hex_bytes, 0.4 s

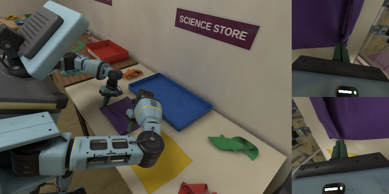R -71 684 586, -38 89 -27, 71 46 53, 1. L -247 685 789, -37 89 -28, -72 -46 -52, 2. Base. Camera 714, 1 62 79, 100 -2 0

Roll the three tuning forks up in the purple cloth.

80F80E80E800800800FA08027F980B800800800F93800800800
